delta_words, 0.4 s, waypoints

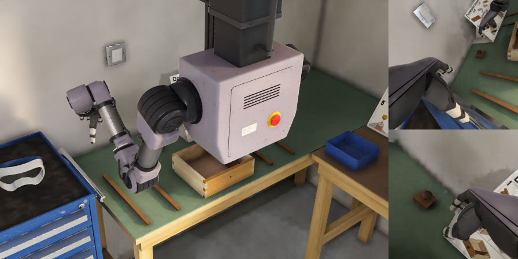R -52 1171 1812, 0 100 0, -71 0 70, 44, tips 15 17 124, 23 77 126, 5 76 125, -11 40 66, -27 38 60. L -349 1002 1504, 0 100 0, 1 0 -100, 96, tips 15 12 123, 26 -106 124, 5 -106 126, -16 -107 122, -39 -99 105. Base. Camera 1281, 0 55 83, 100 -1 0

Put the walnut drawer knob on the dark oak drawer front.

R left 1 close 1t500501500i500500500m500500500r500500499l500500500 L left 1 tipaway 0t500500500i500500500m500500500r500500500l499497498 B536570504
